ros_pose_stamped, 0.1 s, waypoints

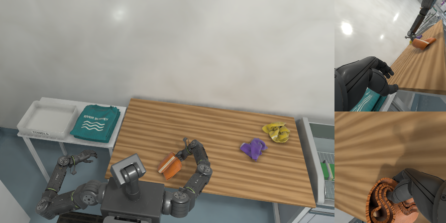R 569 -136 49, -50 82 -27, 48 0 -88, 6, tips 14 28 105, 18 48 106, 6 46 107, -10 42 103, -24 41 92. L 435 368 125, 39 -42 -82, -56 60 -58, 24, tips 12 -21 104, 18 -58 105, 3 -58 105, -11 -58 102, -23 -60 92. Base. Camera -529 -192 1651, 69 7 -72, 13 -99 3
right_pose: {position: {x: 0.5689, y: -0.1362, z: 0.0495}, orientation: {x: -0.707, y: -0.370, z: 0.040, w: 0.601}}
right_gripper: {position: 0.0060}
right_thumb: {thumb_x: 0.0138, thumb_y: 0.0284, thumb_z: 0.1053}
right_index: {index_x: 0.0182, index_y: 0.0475, index_z: 0.1062}
right_middle: {middle_x: 0.0062, middle_y: 0.0464, middle_z: 0.1067}
right_ring: {ring_x: -0.0103, ring_y: 0.0424, ring_z: 0.1025}
right_little: {little_x: -0.0235, little_y: 0.0413, little_z: 0.0923}
left_pose: {position: {x: 0.4347, y: 0.3682, z: 0.1249}, orientation: {x: -0.348, y: 0.887, z: -0.282, w: 0.110}}
left_gripper: {position: 0.0243}
left_thumb: {thumb_x: 0.0124, thumb_y: -0.0211, thumb_z: 0.1040}
left_index: {index_x: 0.0178, index_y: -0.0580, index_z: 0.1053}
left_middle: {middle_x: 0.0033, middle_y: -0.0581, middle_z: 0.1051}
left_ring: {ring_x: -0.0108, ring_y: -0.0582, ring_z: 0.1024}
left_little: {little_x: -0.0230, little_y: -0.0601, little_z: 0.0918}
base: {forward: 0.0000, left: 0.0000, turn_left: 0.000}

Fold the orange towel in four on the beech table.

right_pose: {position: {x: 0.5705, y: -0.1358, z: 0.0514}, orientation: {x: -0.707, y: -0.369, z: 0.038, w: 0.602}}
right_gripper: {position: 0.0000}
right_thumb: {thumb_x: 0.0130, thumb_y: 0.0274, thumb_z: 0.1033}
right_index: {index_x: 0.0175, index_y: 0.0565, index_z: 0.1053}
right_middle: {middle_x: 0.0038, middle_y: 0.0570, middle_z: 0.1057}
right_ring: {ring_x: -0.0114, ring_y: 0.0553, ring_z: 0.1033}
right_little: {little_x: -0.0260, little_y: 0.0598, little_z: 0.0935}
left_pose: {position: {x: 0.4343, y: 0.3676, z: 0.1253}, orientation: {x: -0.348, y: 0.887, z: -0.282, w: 0.110}}
left_thumb: {thumb_x: 0.0126, thumb_y: -0.0210, thumb_z: 0.1040}
left_index: {index_x: 0.0177, index_y: -0.0575, index_z: 0.1053}
left_middle: {middle_x: 0.0033, middle_y: -0.0584, middle_z: 0.1051}
left_ring: {ring_x: -0.0108, ring_y: -0.0576, ring_z: 0.1024}
left_little: {little_x: -0.0236, little_y: -0.0589, little_z: 0.0918}
base: {forward: -0.0003, left: -0.0001, turn_left: 0.000}
